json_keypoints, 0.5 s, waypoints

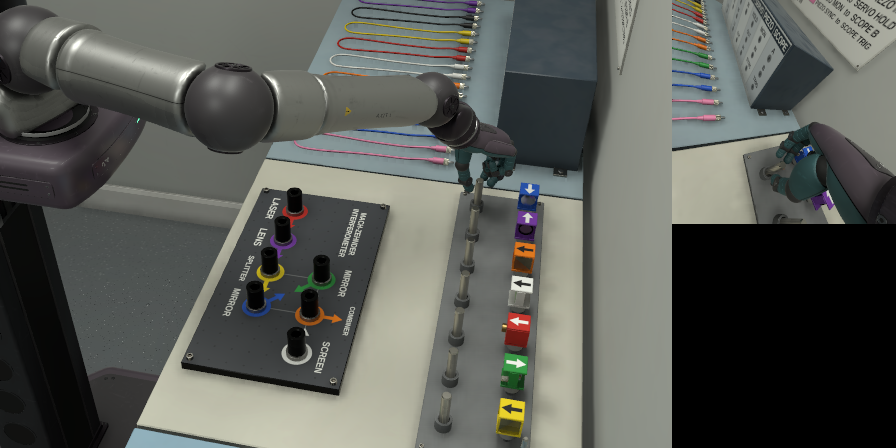R 663 225 69, 4 4 -100, 71 70 5, 23, tips 15 28 125, 24 66 125, 6 66 126, -10 40 66, -21 39 60. Base. Camera 679 -925 915, -16 75 -64, 98 22 0
{"arm": {"points": [658.7, 220.5, 189.0, 648.2, 209.8, 68.0, 678.8, 240.1, 70.3], "thumb": [15.2, 28.1, 124.7], "index": [23.7, 66.5, 125.4], "middle": [5.8, 65.9, 125.7], "ring": [-9.6, 40.0, 66.2], "little": [-21.0, 38.7, 59.9]}, "base": [0.0, 0.0, 0.000]}

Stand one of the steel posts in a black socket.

{"arm": {"points": [659.0, 220.5, 179.0, 655.1, 216.5, 58.5, 672.0, 233.3, 59.8], "thumb": [15.4, 37.7, 124.7], "index": [23.7, 56.6, 125.5], "middle": [5.8, 54.0, 125.8], "ring": [-9.7, 40.0, 66.2], "little": [-20.8, 38.7, 59.9]}, "base": [-0.1, 0.2, 0.000]}
